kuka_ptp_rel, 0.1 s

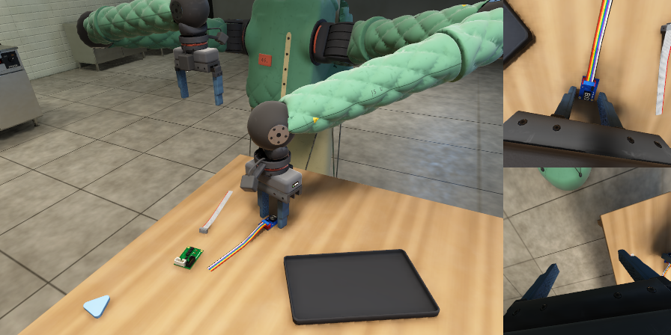R joints 100 24 -82 110 -78 98 -92, 637 69 186, 0 0 -100, 0 100 0, 110. L joints 114 55 -123 103 100 -75 32, 777 373 12, 0 0 -100, -18 -98 0, 40. Torso joints 482. Camera 1235 661 456, -69 -51 -51, -57 82 -4

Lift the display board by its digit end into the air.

R: PTP_REL {A1 0.00, A2 -0.03, A3 -0.01, A4 -0.05, A5 0.00, A6 0.01, A7 -0.02}
L: PTP_REL {A1 -0.01, A2 0.02, A3 0.01, A4 -0.02, A5 0.02, A6 0.01, A7 -0.05}
L: GRIP(36.9)
